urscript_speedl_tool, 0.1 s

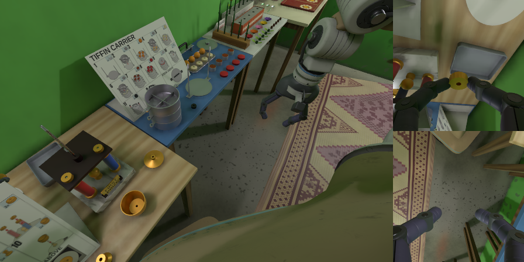R 235 402 338, -8 100 2, -91 -9 40, 45, tips 0 -31 146, 0 31 147. L -528 457 179, 15 91 38, -93 0 38, 19, tips 0 18 145, 0 -17 145. Base. Camera 623, 0 81 59, 100 0 0

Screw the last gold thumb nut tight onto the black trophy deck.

speedl(in_tool([0.000, 0.000, 0.000, 0.00, 0.00, 0.00]), a=5) # right
rq_move(164) # right
set_thumb([0.000, 0.000, 0.000]) # right
set_index([0.000, 0.000, 0.000]) # right
speedl(in_tool([-0.213, -0.121, 0.002, 0.31, -0.02, 0.62]), a=5) # left
rq_move(245) # left
set_thumb([0.000, 0.000, 0.000]) # left
set_index([0.000, -0.011, 0.005]) # left
set_base([0.000, 0.000, 0.00])
